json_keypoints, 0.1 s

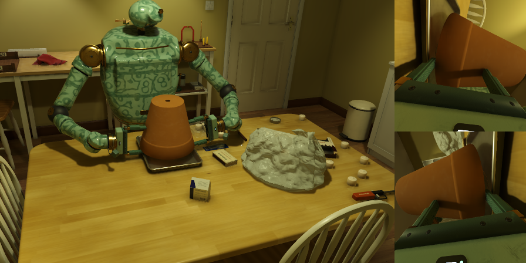R 420 -74 91, 3 100 -6, 4 -6 -100, 106. L 423 159 95, -1 -99 -16, -1 -16 99, 110. Base. Camera 1797 -365 810, -84 33 -43, 35 94 4
{"right": {"points": [416.4, -193.5, 98.0, 417.4, -69.8, 153.5, 422.4, -77.8, 27.6]}, "left": {"points": [424.8, 277.6, 114.5, 422.8, 148.6, 159.1, 423.9, 169.7, 30.8]}, "base": [0.0, 0.0, 0.000]}

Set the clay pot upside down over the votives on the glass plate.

{"right": {"points": [414.9, -182.4, 108.7, 417.2, -54.5, 156.3, 421.4, -72.9, 27.6]}, "left": {"points": [422.7, 269.8, 138.8, 419.2, 134.8, 158.7, 422.0, 179.4, 36.6]}, "base": [-0.1, 0.0, -0.001]}
